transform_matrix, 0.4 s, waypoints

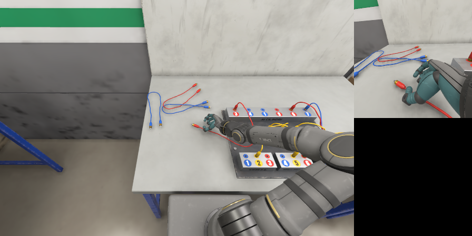R 499 31 29, 15 73 -67, 98 -21 0, 18, tips 14 18 90, 14 60 91, 5 37 62. Base. Head 0 50. Camera 17 158 652, 64 0 -77, 0 -100 0
matrix: 0.142 0.978 0.154 0.499 0.655 -0.210 0.726 0.031 0.742 -0.003 -0.670 0.029; gripper: 0.018; thumb: 0.014 0.018 0.090; index: 0.014 0.060 0.091; middle: 0.005 0.037 0.062
base: 0.000 0.000 0.000
head: 0.001 0.873

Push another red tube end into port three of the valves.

matrix: 0.215 0.948 0.235 0.504 0.634 -0.319 0.705 0.046 0.743 -0.003 -0.669 0.023; thumb: 0.013 0.018 0.090; index: 0.013 0.061 0.091
